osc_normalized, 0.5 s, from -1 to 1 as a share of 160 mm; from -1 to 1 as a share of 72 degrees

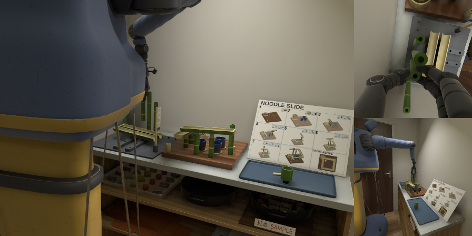R 877 77 1025, -4 -5 -100, -100 8 4, 10, tips 0 -17 176, 15 16 177, -15 16 177. Base. Camera -751 -500 1341, 94 22 -24, 23 -97 3

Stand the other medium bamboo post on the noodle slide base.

[0.001, 0.002, 0.115, 0.000, 0.000, 0.000, 1.00, 0.000, 0.065, -0.030, 0.000, -0.050, -0.019, 0.000, -0.044, -0.019, 0.000, 0.000, 0.000]
